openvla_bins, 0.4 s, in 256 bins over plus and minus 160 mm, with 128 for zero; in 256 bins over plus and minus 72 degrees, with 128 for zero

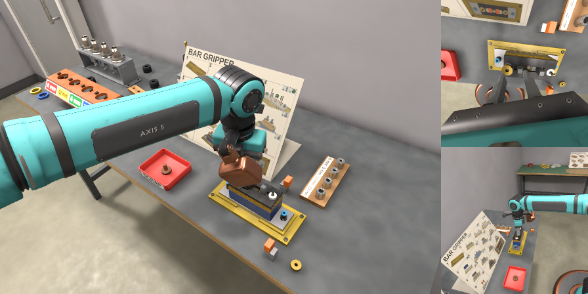R 50 57 712, 8 73 68, 94 17 -30, 36. Camera 666, -9 -73 -68

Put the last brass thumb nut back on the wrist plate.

161 164 85 122 80 83 84
